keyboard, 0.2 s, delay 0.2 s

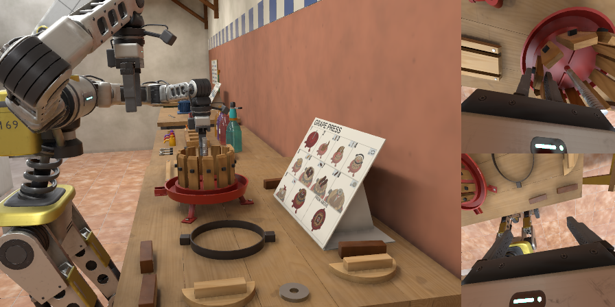R -208 73 845, 0 100 0, 14 0 -99, 110. L -102 279 1296, 0 100 0, 15 0 -99, 26. Base. Camera 445, -1 22 98, 100 3 0

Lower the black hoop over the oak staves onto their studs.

R> d14 f8 w4 e9 x6 L> a2 r27 w3
